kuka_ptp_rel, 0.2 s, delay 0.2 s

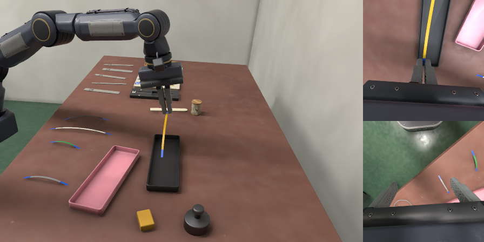R joints -38 32 -3 76 -15 84 39, 446 1 201, 0 0 -100, 0 100 0, 110. L joints 7 58 -18 19 -4 87 110, 688 397 136, 20 6 -98, -78 -59 -20, 4. Torso joints 401. Camera 1149 -183 505, -51 72 -48, 80 60 6

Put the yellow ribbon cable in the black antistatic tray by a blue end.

L: PTP_REL {A1 1.06, A2 2.20, A3 0.14, A4 -0.39, A5 0.21, A6 -0.13, A7 -0.17}
L: GRIP(4.9)
